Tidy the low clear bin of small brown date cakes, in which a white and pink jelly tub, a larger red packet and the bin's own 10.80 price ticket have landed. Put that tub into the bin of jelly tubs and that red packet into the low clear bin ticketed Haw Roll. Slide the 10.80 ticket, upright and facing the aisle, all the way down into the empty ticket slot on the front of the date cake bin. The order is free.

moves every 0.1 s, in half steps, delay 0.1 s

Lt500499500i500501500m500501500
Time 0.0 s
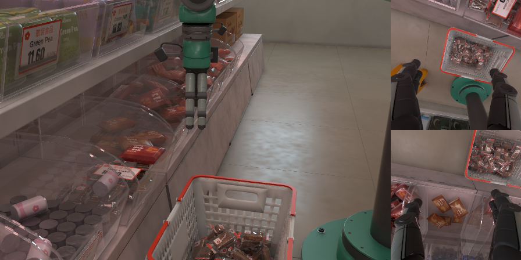C519 R503573598500600500500500400126t500425646i512574647m488574647e521443597 L503569483500600500500500600126t500575645i512426647m488426647e515437483

R500502492500500502500t500505500i500495500m500495500 L496502498498504502500t500494500i500506500m500506500
R499506478500502508500 L494506496498512504500t500488500i500512500m500512500
R496510456503506514500i500496500m500496500 L488510492494522508500t500488500i500512500m500512500
R493514434503510522500t500504500i500496500m500496500 L483516487491534514500t500490500i500511500m500511500
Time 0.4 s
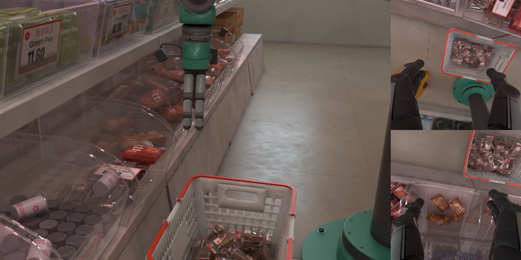C519 R503574593495600501498501400121t500430646i512569647m488569647e522443591 L501570482497600498509502600110t500564646i512437647m488437647e515438484

R488520412503514530500t500501500i500500499m500500499 L479524481489546518500t500493500i500511500m500511500
R488524396503516536500t500506502i500495501m500495501 L475528477487554521500t500495500i500511500m500511500
R487526388506516540500t500501500i500499500m500499500 L473530475485560523500t500495500i500511500m500511500
R485526386506516540500t500503501i500496501m500496501e557554336 L475530473485562523500t500494500i500511500m500511500
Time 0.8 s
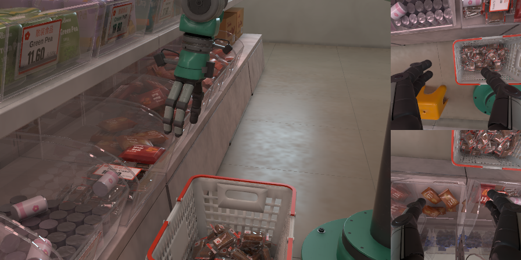C519 R500578575474597505488502401115t500434647i512566647m488566647e526447573 L496575478483598493540513591092t500557646i512448647m488448647e516443487

R483528387504514538500t500509501i500492501m500492501e562562347 L475530473487560523500t500493500i500510500m500510500
R479532389503512534500t500501500i500499500m500499500e557566368 L473530475487560523500t500492500i500505500m500505500e520554501
R474536391503510524500t500505500i500497500m500497500 L473530473485560525500t500491500i500503500m500503500e526558493
R468540395501508516500t500494498i500505499m500505499 L473530471485560525500t500495500i500500499m500500499
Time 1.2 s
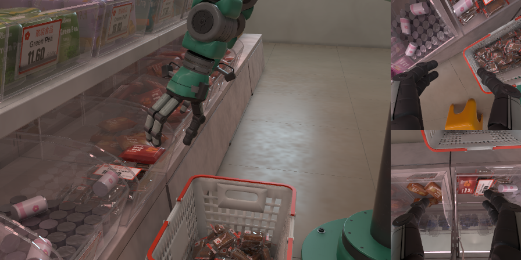C519 R494585549451586513477501403106t500438647i512561648m488561648e539463536 L489582472462593496575533558072t500548646i512458647m488458647e520456489

R466542407 L475532473487558523500t500495499i500508499m500508499
R463538419 L477532473487560523500t500500499i500501500m500501500e515552423
R470534439 L475528475487558525500t500499499i500501500m500501500e506546406
R476522457 L475524473489550520500t500498500i500497500m500497500
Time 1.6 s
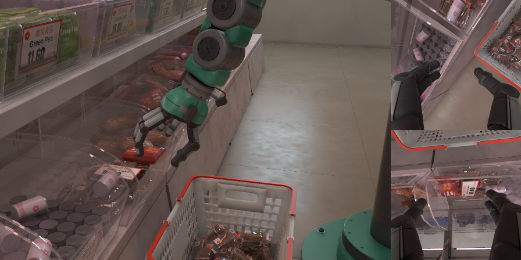C519 R488594532449585514475500403114t500434646i512565647m488565647e538473527 L483589467448585506585550518066t500544645i512461646m488461646e523467475

R485512477 L479520479493540516500i500498500m500498500
R492504488 L489514484494528512500
L494506490496516508500
hold
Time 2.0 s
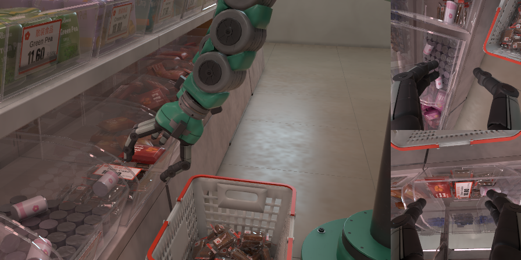C519 R486595529448585513475500403115t500433645i512565647m488565647e537475525 L479592464443581514582558497065t500542645i512460646m488460646e525472462

hold
hold
R494506504498500498500t500503500i500499500m500499500
R486514511t500507501i500497501m500497501
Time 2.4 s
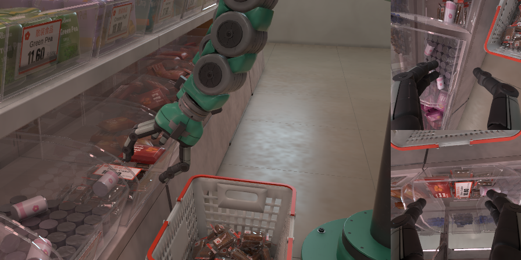C519 R485596529449585513475499403114t500434645i512565647m488565647e537476526 L479592464443581515581558497065t500542645i512460646m488460646e526473462

R475524519496500498500t500502500i500499500m500499500
R465532525492500496500t500504501i500498501m500498501
R455540530490500496500t500504501i500497501m500497501
R451548532490500496500t500497499i500501499m500501499
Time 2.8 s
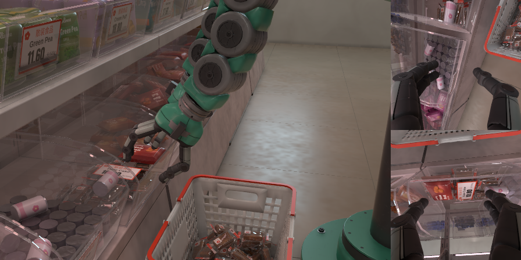C519 R478602534451587509475496403106t500439646i512563648m488563648e531482535 L479592464443581515581558497065t500542645i512460646m488460646e526473462

R455550532492500496500t500496499i500501499m500501499
R461544524492498498500
R469542515
R474540511
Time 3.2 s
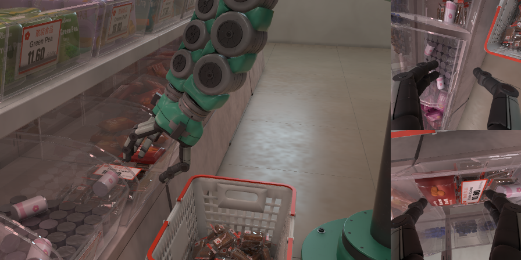C519 R470613540453588505475492404111t500435645i512563647m488563647e526493543 L479592464443581515581558497065t500542645i512460646m488460646e526473462

R476534507
R482534509
R480530509
R480522505
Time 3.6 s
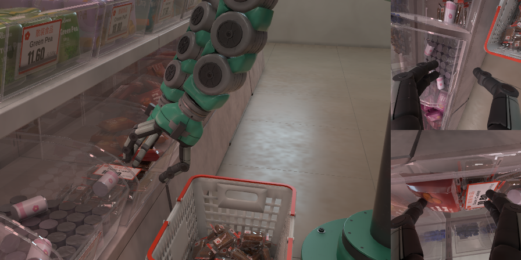C519 R466619542452588505475492404111t500435645i512564647m488564647e525501545 L479592464443581515581558497065t500542645i512460646m488460646e526473462

R488516502
R492512502t500505501i500498500m500498500
R494508500498500500500t500510500i500492500m500492500
R496504500t500513500i500489500m500489500
